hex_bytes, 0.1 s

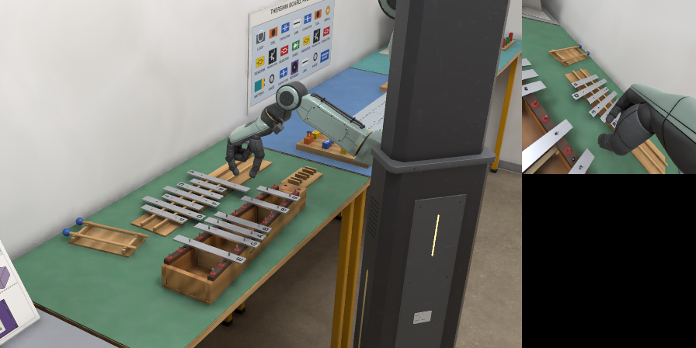R -24 866 1775, 0 100 0, -96 0 27, 14, tips 20 33 149, 20 80 150, 8 52 89, -13 49 80. Base. Camera 994, 1 44 90, 100 -3 0

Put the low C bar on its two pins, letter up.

7A486C81F80A80E99BE1C800800800800800800800800800800800800800800800
